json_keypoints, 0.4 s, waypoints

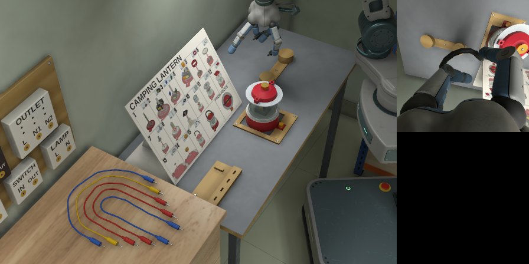R 463 -200 214, -8 -5 -100, 91 41 -9, 91, tips 0 15 139, 60 0 158, 0 125 137, -59 0 158. Base. Camera 673 1286 1370, 1 -68 -73, -100 2 -3
{"arm": {"points": [472.0, -194.7, 333.4, 412.8, -223.1, 218.7, 512.9, -177.2, 208.9], "thumb": [0.0, 15.0, 138.9], "index": [59.5, 0.0, 157.7], "middle": [0.0, 124.6, 136.9], "ring": [-59.4, 0.0, 157.7]}, "base": [0.0, 0.0, 0.000]}

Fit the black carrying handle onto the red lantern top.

{"arm": {"points": [479.8, -152.6, 342.0, 418.3, -212.2, 241.3, 495.8, -139.1, 211.5], "thumb": [0.0, 15.1, 138.8], "index": [45.0, 0.0, 156.6], "middle": [0.0, 125.4, 136.1], "ring": [-44.9, 0.0, 156.6]}}
